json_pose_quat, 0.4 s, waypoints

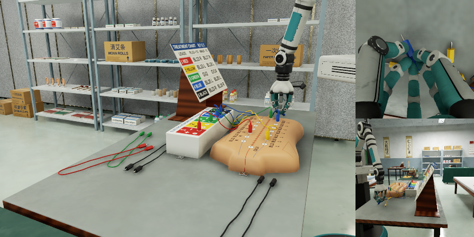R 482 103 45, 1 -2 -100, -23 97 -2, 16, tips 0 -29 146, 9 -4 148, 5 7 151, -8 7 149, -12 -5 148. Base. Camera -656 1019 395, 91 -31 -27, -32 -95 -1
{"arm": {"position": [0.482, 0.103, 0.045], "rotation": [0.003, -0.115, 0.993, -0.009], "gripper": 0.016, "thumb": [0.000, -0.029, 0.146], "index": [0.009, -0.004, 0.148], "middle": [0.005, 0.007, 0.151], "ring": [-0.008, 0.007, 0.149], "little": [-0.012, -0.005, 0.148]}, "base": [0.000, 0.000, 0.000]}

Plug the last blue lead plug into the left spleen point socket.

{"arm": {"position": [0.494, 0.078, 0.065], "gripper": 0.000, "thumb": [0.000, -0.021, 0.146], "index": [0.002, -0.001, 0.148], "middle": [0.002, 0.003, 0.149], "ring": [-0.004, 0.006, 0.147], "little": [-0.002, -0.001, 0.148]}, "base": [0.001, 0.000, 0.000]}
